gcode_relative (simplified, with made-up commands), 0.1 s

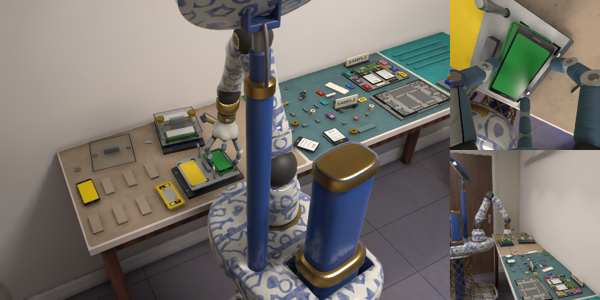R 376 -34 59, 2 12 -99, -14 -98 -12, 79, tips 0 -48 146, 41 23 146, -41 24 147. Base. Camera -598 571 1046, 65 -41 -64, -56 -83 -4

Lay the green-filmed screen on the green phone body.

G91 G1 X-0.2 Y-0.4 Z3.1 A0.0 B0.0 C0.0 S80.6
M100 (thumb) 0.0 -0.9 0.0
M100 (index) 1.4 1.3 0.0
M100 (middle) -1.4 1.4 0.0
